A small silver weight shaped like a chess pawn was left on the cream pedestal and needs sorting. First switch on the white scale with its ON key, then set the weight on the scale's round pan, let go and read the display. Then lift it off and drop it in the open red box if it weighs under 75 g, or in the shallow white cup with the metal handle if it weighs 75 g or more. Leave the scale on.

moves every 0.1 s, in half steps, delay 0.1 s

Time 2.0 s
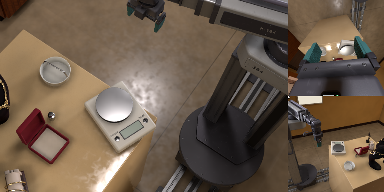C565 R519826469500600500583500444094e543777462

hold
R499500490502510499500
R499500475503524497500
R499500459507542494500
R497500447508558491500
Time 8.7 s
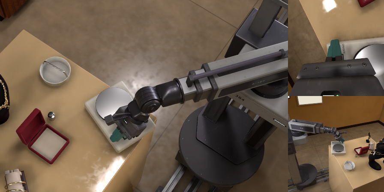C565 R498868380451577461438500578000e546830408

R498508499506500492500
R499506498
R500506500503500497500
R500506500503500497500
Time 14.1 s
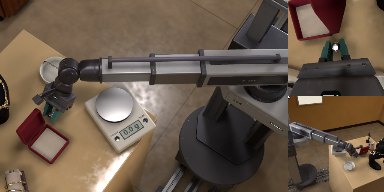C565 R443878402466580451418500557023e485838428

R500446500e503454503
R500450500e501454502
R500458500e499458498
R500474500e499474498
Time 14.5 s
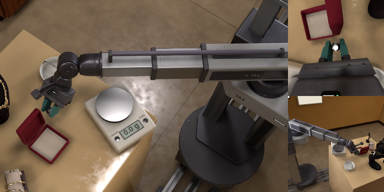C565 R443868402466580450418500557023e485829428

hold
hold
hold
hold
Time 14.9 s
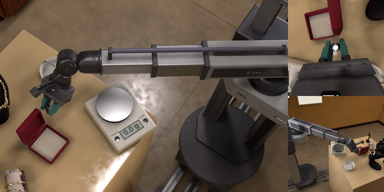C565 R443864402466580451418500557023e485825428

R526494505495500504500
R555486509490498507500
R584482516488498510500
R601486517490500507500
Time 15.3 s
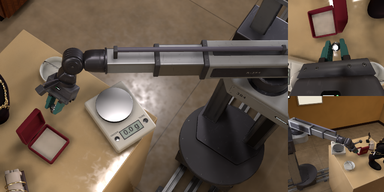C565 R449863403464578448417500556023e491825430

R607492517493500504500
R609498517
R609500517
R607502517
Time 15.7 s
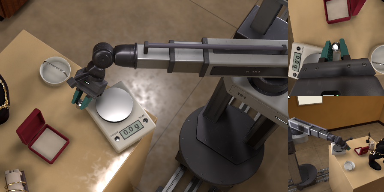C565 R474861407461573444417500556023e521825436

R596500514
R581502512501498498500
R559508508507498494500
R537514504510498493500
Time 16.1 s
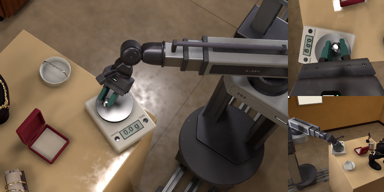C565 R492861410462573444417500556023e535825438

R517516501512500492500
R504514499510500493500
R500508500507500494500
R500504500503500497500
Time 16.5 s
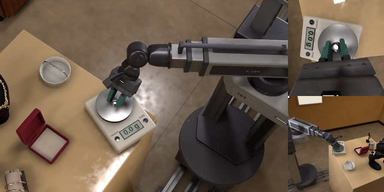C565 R497864411466580450417500556023e538825435

hold
R498500501502500499500
hold
R500500500
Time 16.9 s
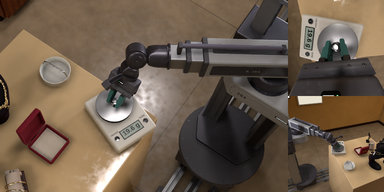C565 R497865411467581451417500556023e538825435

R500500500500500500531
hold
R500500500
hold
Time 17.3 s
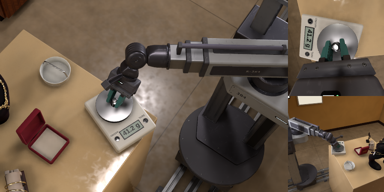C565 R496865411467581451417500556023e537825435

hold
hold
hold
hold
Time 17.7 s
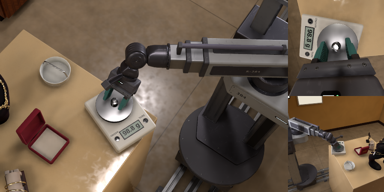C565 R496865411467581451417500556054e537825435

hold
R507498509498500501500
R513496517495500504500
R518492528493500504500
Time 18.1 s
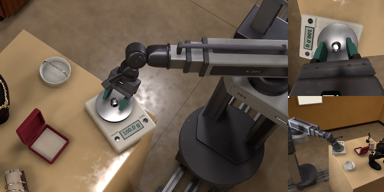C565 R497864411467581451417500556054e538825436

R522490533491500505500
R521490529493500506500
R517492522495500506500
R508496512
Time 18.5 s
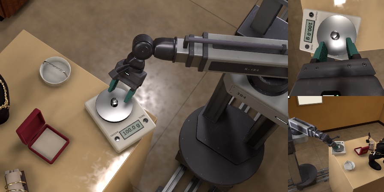C565 R501863418464576446417500556054e544825442

hold
hold
hold
R492496488496500501500
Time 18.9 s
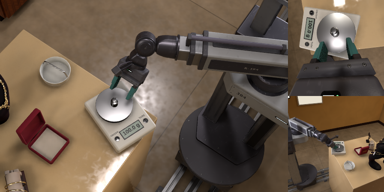C565 R502862419463575446417500556054e545825444

R483492476492500502500
R472488462491500505500
R468486455490500507500
R475488464491500507500
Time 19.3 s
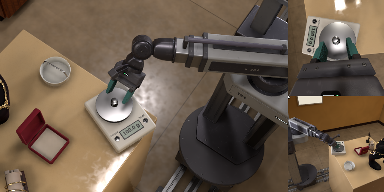C565 R498860413462572442417501556054e542825441

R485492477495500504500
hold
R499498496498500501500
R500498500498500501460
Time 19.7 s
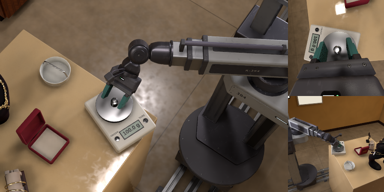C565 R495859409460569440417501556054e540825438

R500500500500500500460
R500500500500500500460
hold
hold
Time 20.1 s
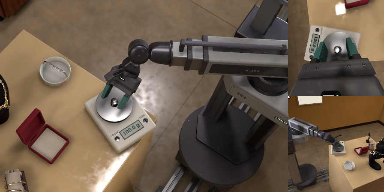C565 R495859409460569439417501556051e540825438

R500500500500500500460
R500500500500500500462
hold
hold
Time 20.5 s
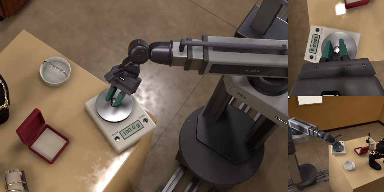C565 R495859409460569439417501556017e540825438

hold
hold
hold
R501494502497500505500
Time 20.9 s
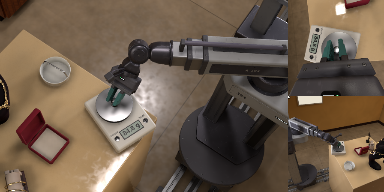C565 R495859409460569439417501556016e540825438

R500488506492500509500
R485486519491500507500
R464488533493500504500
R442492550
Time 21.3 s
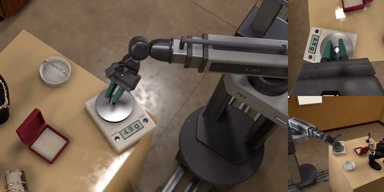C565 R493856411457564436417500555016e540825441

R426496563499500502500
R420498569
R418500569500498500500
R417500567
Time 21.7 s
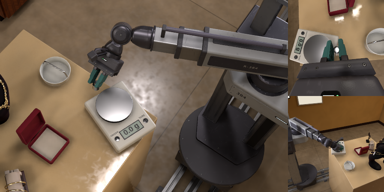C565 R475856426457562435416500555016e521825454

R419500567
R420500569
R421500566
R428500560
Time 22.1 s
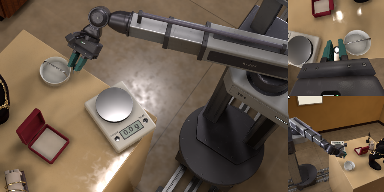C565 R460856439458562434416500554016e507825464

R440500551
R457500537
R472500525
R487500512
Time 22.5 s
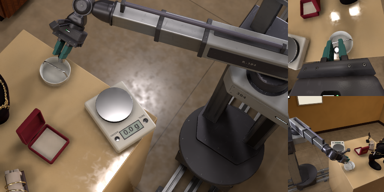C565 R448856449458563434416500554016e494825474

R495500504500498500500
hold
hold
hold
